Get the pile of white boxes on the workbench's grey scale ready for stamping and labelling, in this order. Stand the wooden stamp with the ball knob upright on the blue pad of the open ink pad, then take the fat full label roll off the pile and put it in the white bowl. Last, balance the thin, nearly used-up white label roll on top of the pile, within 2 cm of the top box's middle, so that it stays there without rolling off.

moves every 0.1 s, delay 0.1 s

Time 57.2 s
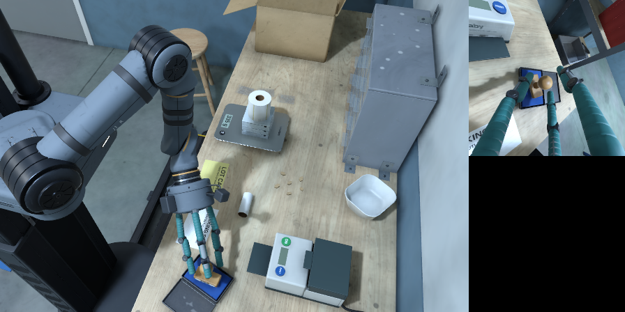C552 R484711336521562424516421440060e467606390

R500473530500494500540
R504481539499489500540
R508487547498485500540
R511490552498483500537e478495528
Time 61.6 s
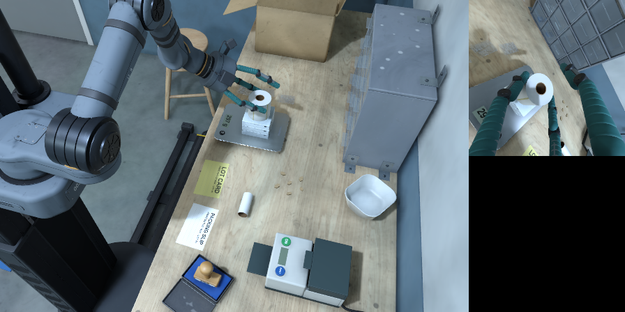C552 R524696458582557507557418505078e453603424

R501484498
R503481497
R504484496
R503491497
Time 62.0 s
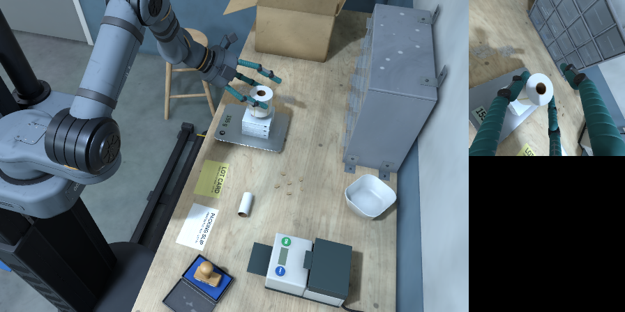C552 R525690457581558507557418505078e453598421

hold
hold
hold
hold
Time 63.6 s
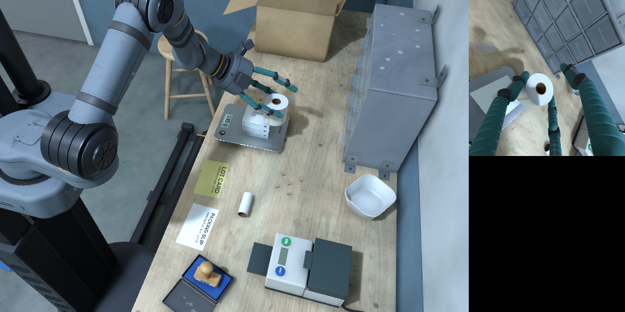C552 R539691444582558501558418501078e462599414

R539506463500505500500
R539505463500505500500
R539505462500505500500
R539505463500505500500
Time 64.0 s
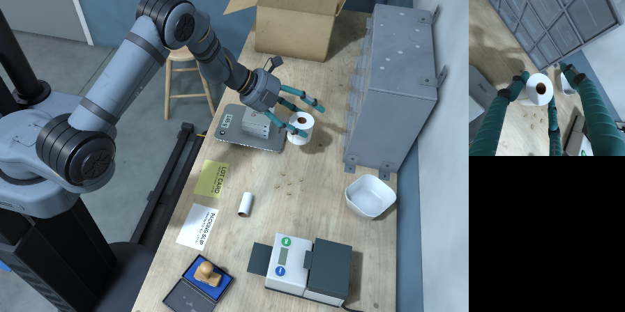C552 R555694427581558495558418496078e473603405

R539505463500505499500
R538505463500505499500
R538505463500505500500
R539505464500505500500
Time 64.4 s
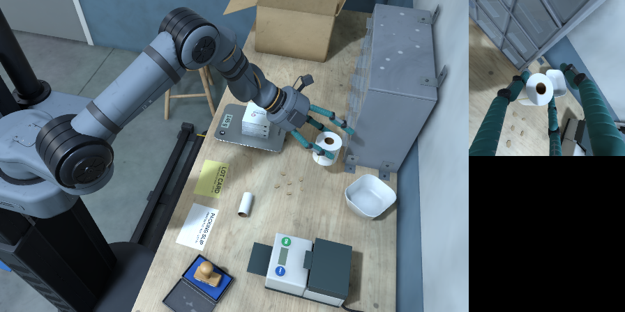C552 R572697411581558488557418492078e483608397

R539505464500505500500
R538505464501505499500
R536504466501505499500
R534504468500504499500
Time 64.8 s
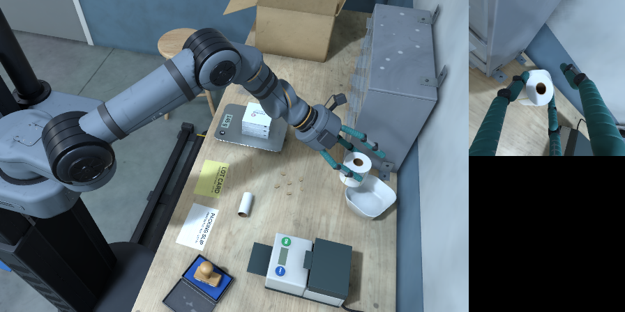C552 R589699394579558481556418487078e493614390

R526502477500503499500
R517501485500502499500
R508499494
R502499499
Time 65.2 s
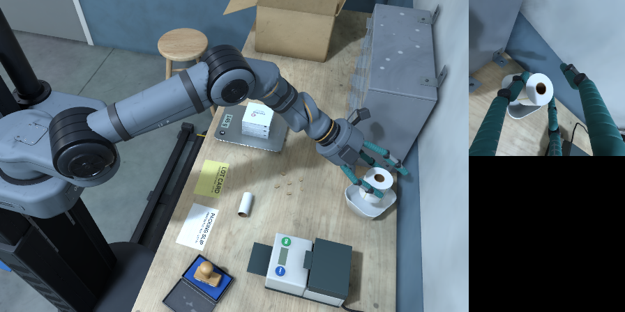C552 R597700386579557479555418485078e497618386

R499499501500500500500
hold
hold
hold
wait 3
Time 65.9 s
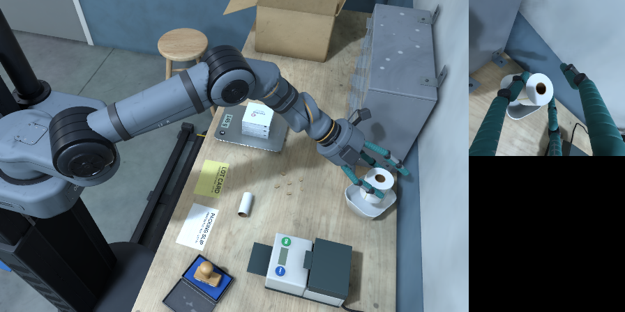C552 R597700387579557479555418485078e497618386

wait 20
R500506501
R499513503e501513502
R499521503e502521502
R499525501e502522501
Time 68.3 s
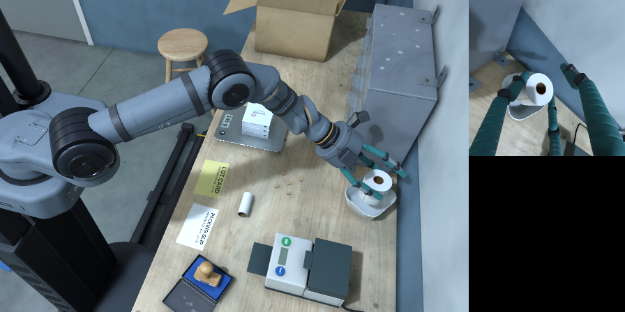C552 R596706388579557478555418485078e498623387

R499523500500500500500e501521500
R499519500e502516501
R500513501
R499510501
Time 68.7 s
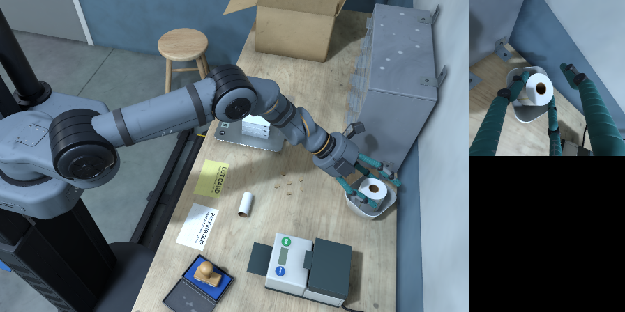C552 R596714388579557478555418485078e499631388

hold
R500501499
R500501499
hold
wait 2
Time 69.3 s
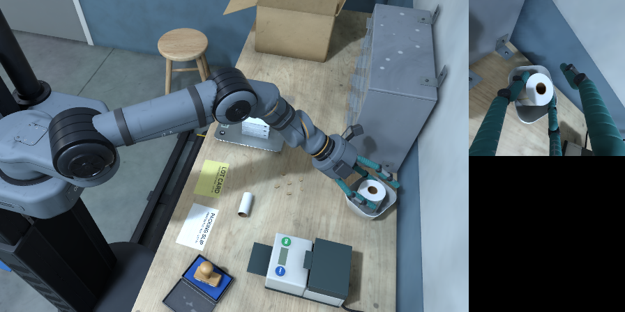C552 R596716388579557478555418485078e499632388

R500501499500500500510
hold
hold
hold
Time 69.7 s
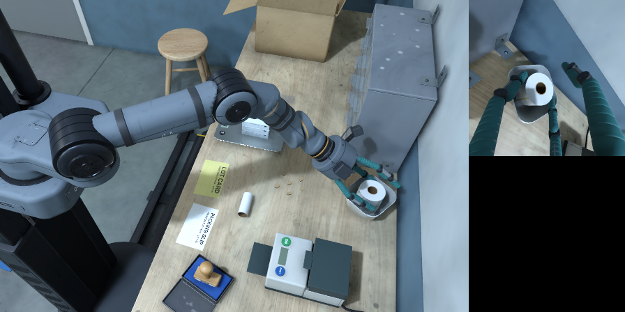C552 R596716387579557478555418485088e499632387

hold
R500500501
hold
hold
hold
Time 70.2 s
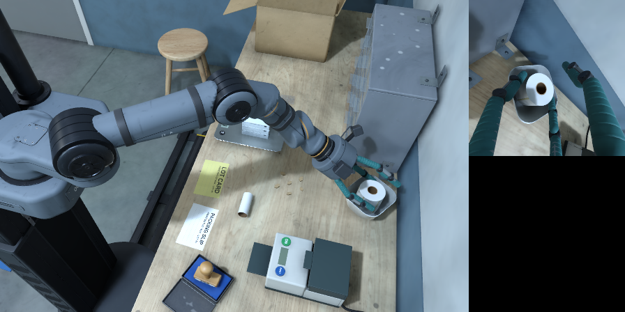C552 R596716388579557478555418485088e499632388

R498491501
R495483501500500500524
R489477501
R481479500
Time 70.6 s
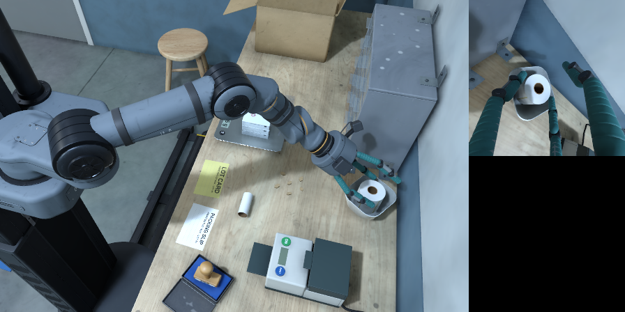C552 R594710388579557479555418485095e497625387

R467487500500501501500
R455498499
R447504498500501501500
R445506497500501502500
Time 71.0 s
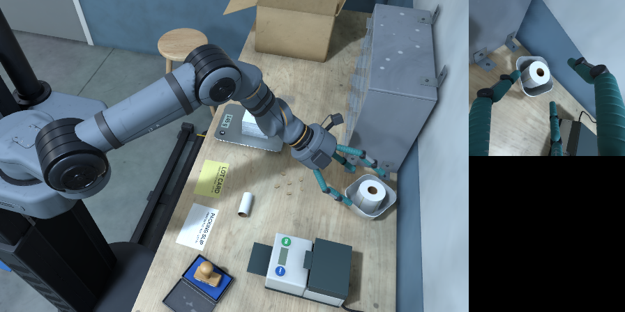C552 R576707388579558478556418485112e488616387

R445506498e472489502
R445507498e470491503
R444508498500501502500
R445507498
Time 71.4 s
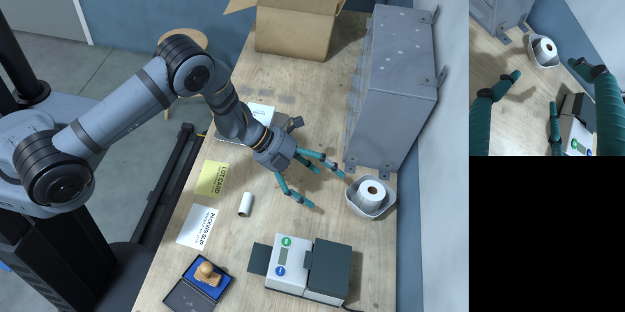C552 R552709388578559479557419484112e475612388

R445506498
R445507497500501502500
R444507497
R445507498
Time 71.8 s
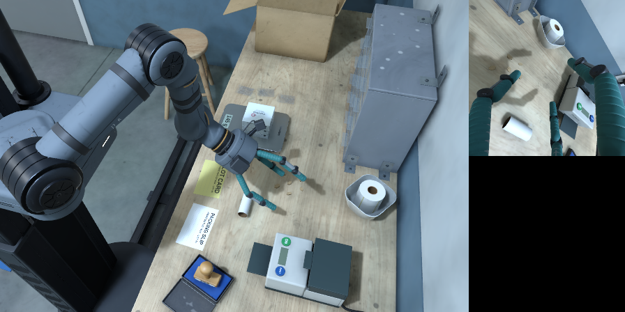C552 R528712387577560479558420484112e463609393

R446507498500502501500
R451506498500502502500
R462505498
R475504498
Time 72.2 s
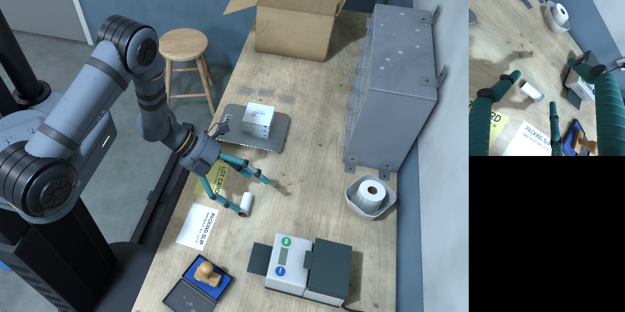C552 R508714387576561478559421483112e450609400

R487503499
hold
hold
hold
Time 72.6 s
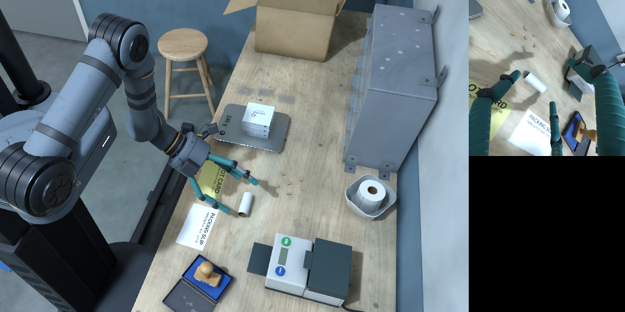C552 R504714387576562478559421483112e448610401

R506506498500499500488
R512512497
R516517495500499500500
R516520495500499500465
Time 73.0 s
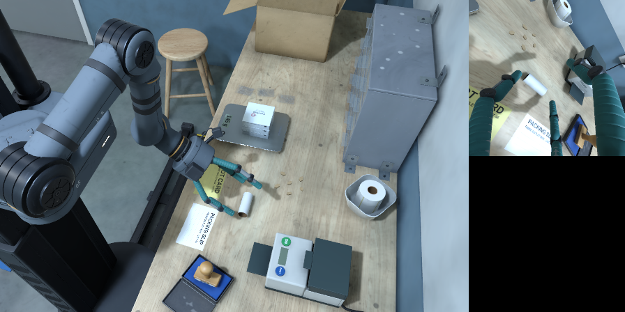C552 R509719386576561478559421483101e452614400

R512518497500499500500
R507513499
R503506500
R500503500
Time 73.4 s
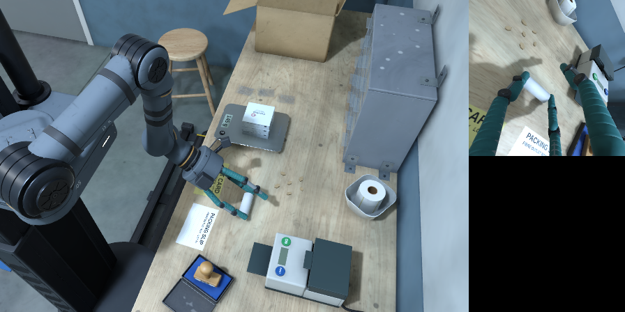C552 R513724385576561479559421484075e456620399

hold
hold
hold
R499494500
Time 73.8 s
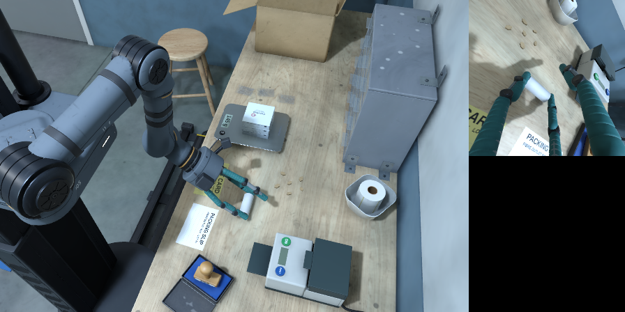C552 R513725385576561479559421484074e456620399

R500488501
R501481503
R501477504
R500480504
